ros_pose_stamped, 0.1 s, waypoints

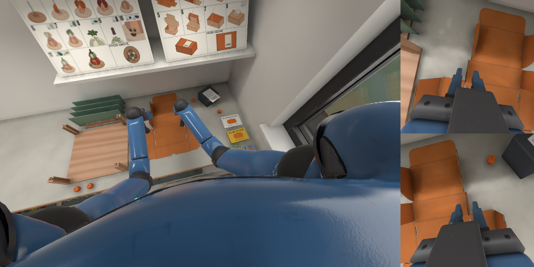R 632 -21 102, 49 0 -87, 0 -100 0, 26. L 635 206 104, 49 0 -87, 0 -100 0, 26. Base. Camera 91 -15 830, 44 -10 -89, -23 -97 0
right_pose: {position: {x: 0.6323, y: -0.0211, z: 0.1019}, orientation: {x: -0.968, y: 0.000, z: -0.253, w: 0.001}}
right_gripper: {position: 0.0256}
left_pose: {position: {x: 0.6345, y: 0.2065, z: 0.1037}, orientation: {x: -0.967, y: -0.002, z: -0.254, w: 0.002}}
left_gripper: {position: 0.0256}
base: {forward: 0.0000, left: 0.0000, turn_left: 0.000}

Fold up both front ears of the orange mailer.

right_pose: {position: {x: 0.5418, y: -0.0368, z: 0.0930}, orientation: {x: -0.986, y: 0.001, z: -0.166, w: 0.004}}
right_gripper: {position: 0.0000}
left_pose: {position: {x: 0.5552, y: 0.2396, z: 0.0890}, orientation: {x: -0.986, y: -0.002, z: -0.167, w: 0.000}}
left_gripper: {position: 0.0000}
base: {forward: -0.0001, left: 0.0002, turn_left: 0.000}
